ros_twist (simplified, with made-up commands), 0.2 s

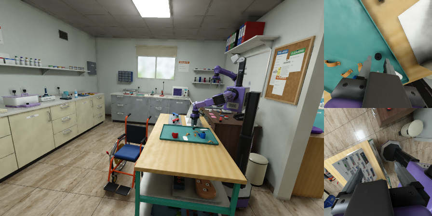R 360 -200 461, 0 0 -100, -94 -35 0, 94. L 343 365 58, 1 1 -100, -21 -98 -1, 37. Base. Camera -233 1651 523, 61 -76 -22, -77 -63 5

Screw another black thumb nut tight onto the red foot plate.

right_twist: {linear: {x: 0.000, y: 0.000, z: 0.000}, angular: {x: 0.00, y: 0.00, z: 0.00}}
right_gripper: {position: 0.094}
left_twist: {linear: {x: 0.000, y: 0.000, z: 0.000}, angular: {x: 0.00, y: 0.00, z: 0.00}}
left_gripper: {position: 0.037}
cmd_vel: {linear: {x: 0.000, y: 0.000}, angular: {z: 0.00}}
